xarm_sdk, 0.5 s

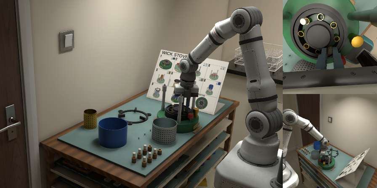R 467 -125 112, 1 -1 -100, -81 -59 0, 13. Base. Camera -226 1359 815, 50 -79 -36, -83 -55 5
arm.set_servo_cartesian([466.7, -125.3, 112.3, -180.0, -0.5, -53.9])
arm.set_gripper_position(98)
base.move(0.0, 0.0, 0.0)

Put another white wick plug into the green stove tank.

arm.set_servo_cartesian([469.3, -122.5, 132.9, -180.4, -0.1, -53.9])
arm.set_gripper_position(188)
